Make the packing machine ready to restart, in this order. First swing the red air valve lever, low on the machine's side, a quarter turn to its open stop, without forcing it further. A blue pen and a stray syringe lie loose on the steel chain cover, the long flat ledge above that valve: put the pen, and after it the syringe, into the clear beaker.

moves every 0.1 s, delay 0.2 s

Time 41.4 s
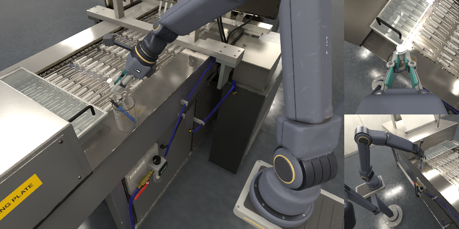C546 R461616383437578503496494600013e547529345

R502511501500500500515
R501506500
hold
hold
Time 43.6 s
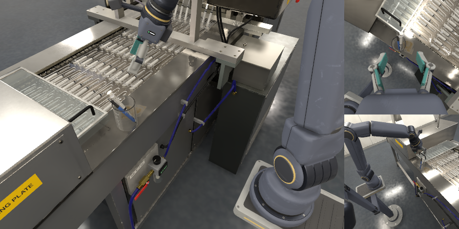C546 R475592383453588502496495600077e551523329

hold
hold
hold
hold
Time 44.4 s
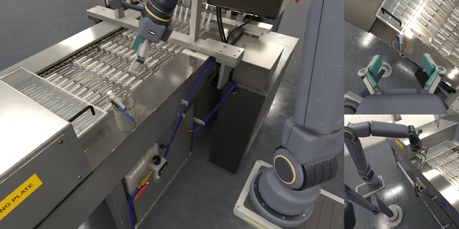C546 R475592383453588502496495600096e551523329

hold
hold
hold
hold
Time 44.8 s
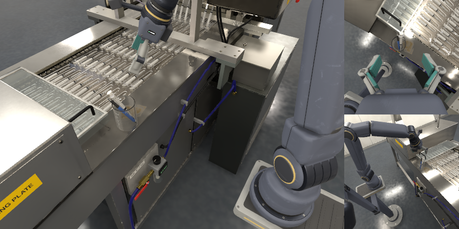C546 R475592383453588502496495600096e551523329

done
